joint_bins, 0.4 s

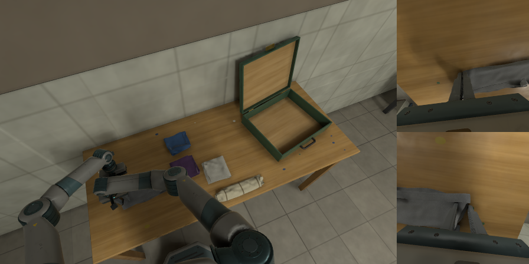R joints 59 -12 -85 63 57 -88 75, 546 188 13, 0 -4 -100, 0 100 -4, 32. L joints 71 24 -98 66 94 -82 -138, 617 175 20, -32 -3 -95, 1 -100 3, 3. Torso joints 811. Base. Camera 102 -125 1168, 52 -16 -84, -36 -93 -4

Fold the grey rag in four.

129 130 126 131 129 127 129 43 128 128 128 128 128 128 128 7 127 128 128 128
